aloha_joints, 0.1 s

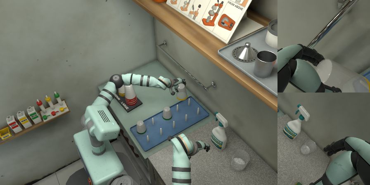R joints 111 95 -56 112 139 -116 85, 411 -298 439, 0 0 -100, 100 0 0, 81, tips 13 -10 103, 18 89 104, 3 90 105. L joints 100 58 -90 78 70 -60 86, 710 245 236, 31 5 -95, -94 -15 -32, 53, tips 13 -6 105, 18 -71 105, 3 -71 105. Torso joints 254. Base. Camera 5 -737 1478, 26 64 -72, 87 -48 -12
[1.748, 1.012, -1.571, 1.354, 1.229, -1.046, 1.501, 0.65, 0.013, -0.006, 0.105, 0.018, -0.071, 0.105, 0.003, -0.071, 0.105, 1.939, 1.666, -0.982, 1.958, 2.425, -2.026, 1.479, 1.00, 0.013, -0.010, 0.103, 0.018, 0.089, 0.104, 0.003, 0.090, 0.105, 0.254, 0.000, 0.000, 0.000]

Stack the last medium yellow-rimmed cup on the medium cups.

[1.764, 1.161, -1.564, 1.490, 1.271, -1.095, 1.505, 0.47, 0.014, -0.021, 0.104, 0.018, -0.062, 0.105, 0.003, -0.066, 0.105, 1.939, 1.665, -0.982, 1.959, 2.423, -2.026, 1.480, 1.00, 0.013, -0.010, 0.103, 0.018, 0.089, 0.104, 0.003, 0.090, 0.105, 0.254, 0.000, 0.000, 0.000]
